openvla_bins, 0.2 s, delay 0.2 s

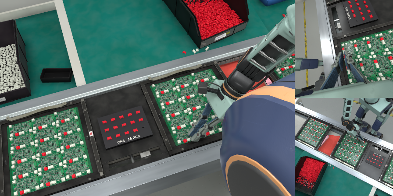R 145 107 975, -43 68 60, -31 -73 61, 8. Base. Camera 898, -6 -62 -78

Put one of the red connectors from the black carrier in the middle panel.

128 127 129 128 128 128 10 128 128 128
